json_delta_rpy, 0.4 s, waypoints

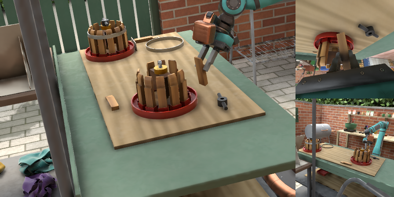R 504 152 122, 51 42 -75, -74 66 -14, 25. Base. Camera 521 1639 711, 11 -90 -42, -99 -6 -12

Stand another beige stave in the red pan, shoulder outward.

{"arm": {"position": {"x": 53.8, "y": -12.7, "z": 2.6}, "rotation": {"roll": 17.2, "pitch": -5.0, "yaw": -17.5}, "grip": 0.00}, "base": {"forward": 0.0, "left": -0.1, "turn_left": 0.0}}
